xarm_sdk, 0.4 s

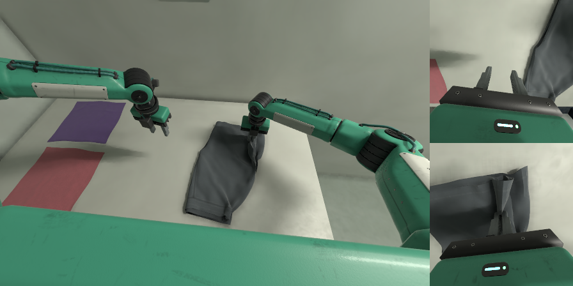R 631 -110 828, 0 0 -100, -12 -99 0, 5. L 517 250 980, 8 0 -100, -18 -98 -2, 44. Base. Head 6 54. Camera 128 8 1483, 58 6 -82, 10 -100 0
right.set_servo_cartesian([631.0, -110.1, 828.1, 179.9, -0.2, -6.7])
right.set_gripper_position(41)
left.set_servo_cartesian([516.8, 250.1, 980.2, -178.9, -4.7, -10.4])
left.set_gripper_position(340)
base.move(0.0, 0.0, 0.0)
head.move(5.7, 54.4)

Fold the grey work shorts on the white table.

right.set_servo_cartesian([630.3, -114.8, 828.0, 179.9, -0.1, -6.7])
right.set_gripper_position(3)
left.set_servo_cartesian([516.8, 250.2, 980.2, -178.9, -4.8, -10.4])
base.move(0.1, 0.0, 0.0)
